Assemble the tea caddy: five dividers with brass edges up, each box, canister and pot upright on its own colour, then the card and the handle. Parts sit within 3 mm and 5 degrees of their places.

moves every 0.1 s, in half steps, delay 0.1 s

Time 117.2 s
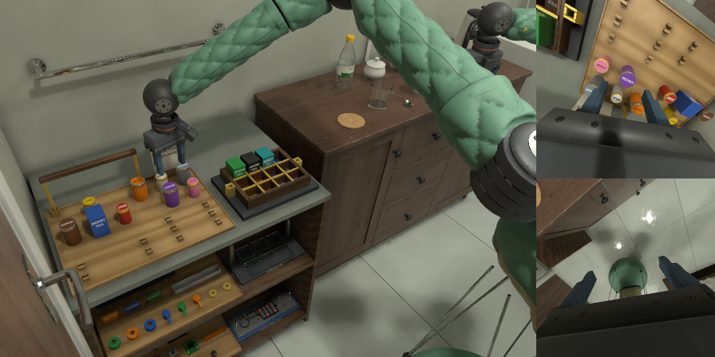C540 R659653539500600500596500528110e784615536 L440684472498600501438500422060e548567492

L452494467500460500500
L455496467502460499500
L455496467500460500500
L454496466500458500500
L453496468500460500500
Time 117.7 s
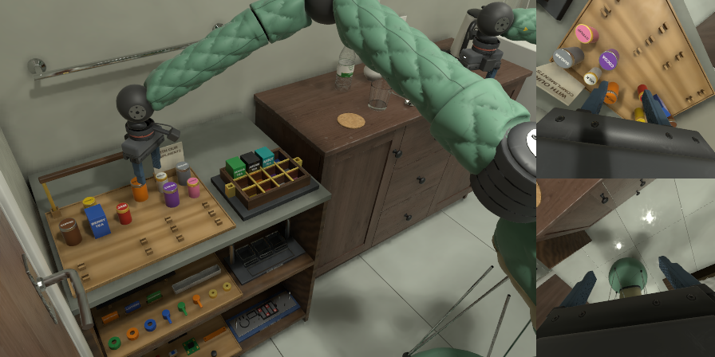C540 R659653539500600500596500528110e784615537 L429684465499600501467501406060e539572489

L453494468500460500500
L455496467500460500500
L455496467500460500500
L452494467501460502500
L455496467501460502500
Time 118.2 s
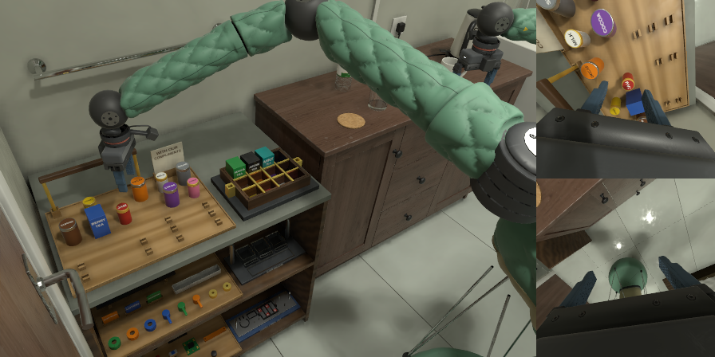C540 R659653539500600500596500528110e784615536 L414684456500600500507500400060e527581482

L454496466500460500500
L453498468500460500500
L452504467500460500500
L457514466500462500500
L462530473500468500500
